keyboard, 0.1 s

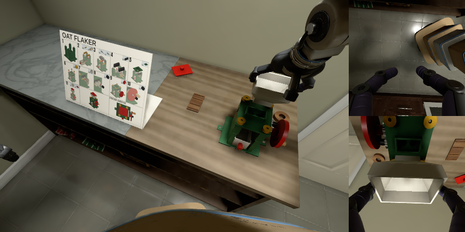R 280 306 339, 19 88 43, -92 0 40, 94, tips 0 -56 146, 0 55 147. L -363 316 137, 0 100 0, 95 0 -30, 30, tips 0 24 146, 0 -23 146. Base. Camera 572, 0 80 60, 100 0 0

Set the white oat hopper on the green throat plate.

R> a2 f6 s2 x15 L> x1
